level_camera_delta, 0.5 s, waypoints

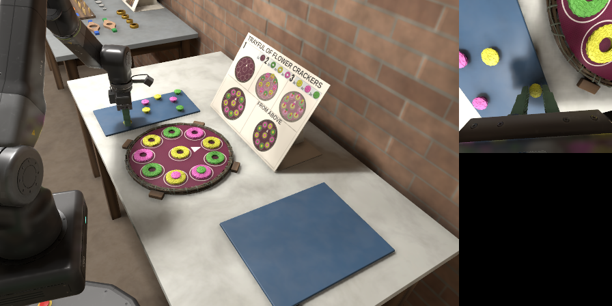R -317 709 1027, 0 100 0, 25 0 -97, 24. Base. Camera 739, 3 63 77, 100 -4 0

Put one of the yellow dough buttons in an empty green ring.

R540450480500501500499 B500500500
